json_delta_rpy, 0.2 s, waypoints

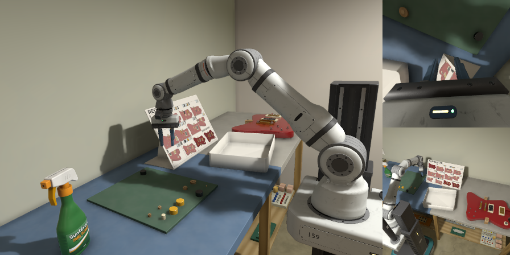R 59 -657 142, 0 0 -100, 48 -88 0, 36. Base. Camera 875 49 501, -79 -56 -26, -56 82 -5

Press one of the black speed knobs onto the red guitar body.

{"arm": {"position": {"x": 41.8, "y": -28.2, "z": -5.3}, "rotation": {"roll": 0.0, "pitch": -0.1, "yaw": -0.5}}, "base": {"forward": -0.2, "left": 0.0, "turn_left": 0.0}}
